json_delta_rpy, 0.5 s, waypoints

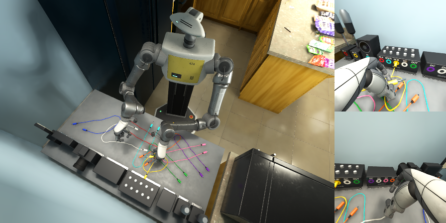R 560 -309 164, 26 27 -93, 71 -71 0, 10, tips 17 32 122, 18 70 124, 7 47 80, -11 44 71. L 625 -110 99, 11 -49 -86, -94 -33 6, 0, tips 18 -42 122, 19 -65 124, 7 -49 67, -11 -46 60. Base. Camera 866 -7 1229, -47 -5 -88, -18 98 4

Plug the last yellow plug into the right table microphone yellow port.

{"right": {"position": {"x": 0.0, "y": -0.7, "z": 0.0}, "thumb": {"thumb_x": -0.1, "thumb_y": 0.2, "thumb_z": 0.0}, "index": {"index_x": -0.2, "index_y": -0.4, "index_z": -0.1}, "middle": {"middle_x": 0.0, "middle_y": 0.2, "middle_z": 0.3}, "ring": {"ring_x": 0.0, "ring_y": -0.2, "ring_z": -0.5}}, "left": {"position": {"x": 58.8, "y": 122.9, "z": 0.3}, "rotation": {"roll": -1.6, "pitch": 4.2, "yaw": 25.6}, "thumb": {"thumb_x": 5.1, "thumb_y": -39.4, "thumb_z": -26.4}, "index": {"index_x": 8.5, "index_y": 37.0, "index_z": -30.2}, "middle": {"middle_x": 0.0, "middle_y": 0.0, "middle_z": -0.6}, "ring": {"ring_x": 0.0, "ring_y": 0.0, "ring_z": 0.9}}}
